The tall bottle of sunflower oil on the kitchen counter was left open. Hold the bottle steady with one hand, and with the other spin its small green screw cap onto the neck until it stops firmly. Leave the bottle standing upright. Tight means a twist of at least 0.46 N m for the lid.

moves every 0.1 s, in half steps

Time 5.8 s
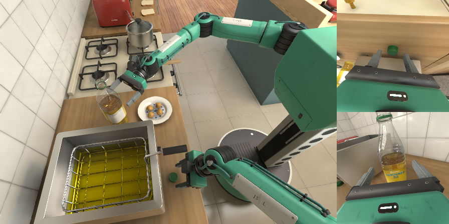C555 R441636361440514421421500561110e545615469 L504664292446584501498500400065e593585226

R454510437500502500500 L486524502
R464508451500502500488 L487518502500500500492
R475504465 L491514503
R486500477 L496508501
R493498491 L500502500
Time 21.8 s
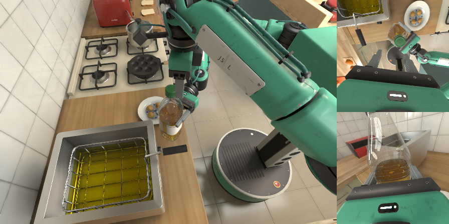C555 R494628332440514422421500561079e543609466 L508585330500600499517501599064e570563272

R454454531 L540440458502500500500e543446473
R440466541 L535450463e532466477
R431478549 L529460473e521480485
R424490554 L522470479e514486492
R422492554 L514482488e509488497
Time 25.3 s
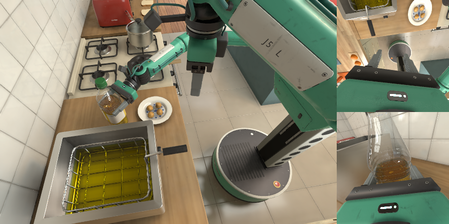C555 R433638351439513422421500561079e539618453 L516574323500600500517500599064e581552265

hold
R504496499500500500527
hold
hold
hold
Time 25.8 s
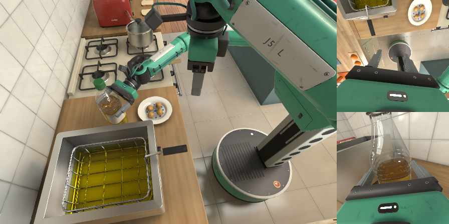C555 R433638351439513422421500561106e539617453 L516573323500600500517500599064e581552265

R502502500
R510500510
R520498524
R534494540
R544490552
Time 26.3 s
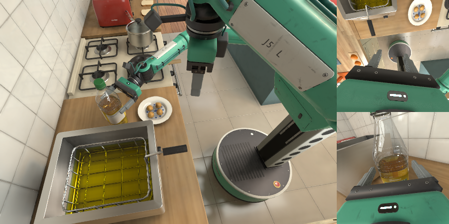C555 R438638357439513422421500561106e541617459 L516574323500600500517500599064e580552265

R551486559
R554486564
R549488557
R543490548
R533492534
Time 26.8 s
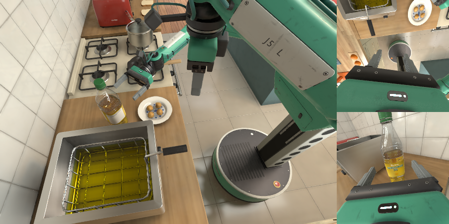C555 R449635372439513422421500562106e550615478 L516573323500600500517500599064e580552265

R522492524
R512494512
hold
hold
R502498498
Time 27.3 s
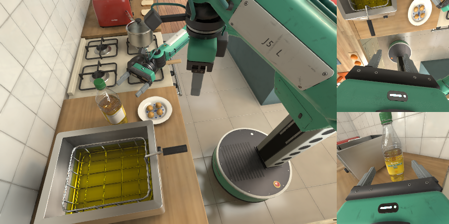C555 R451635374439513422421500561106e552614482 L516573323500600500517500599064e580552265

hold
hold
hold
hold
hold
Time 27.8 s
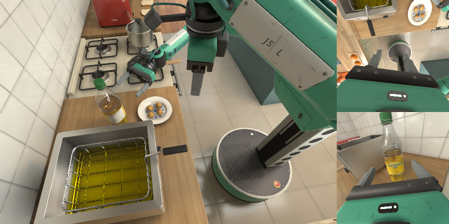C555 R451635374439513422421500561106e552614482 L516573323500600500517500599064e580552265

hold
hold
hold
hold
hold
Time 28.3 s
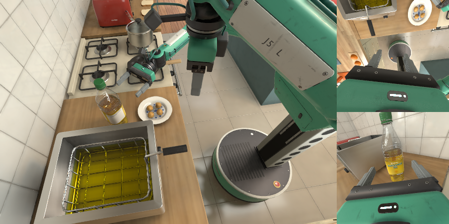C555 R451635374439513422421500561106e552615482 L516573323500600500517500599064e580552265

hold
hold
hold
hold
hold
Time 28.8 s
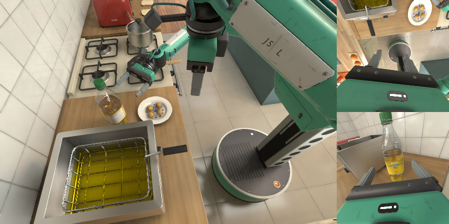C555 R451635374439513422421500561106e552615482 L516573323500600500517500599064e580552265

done
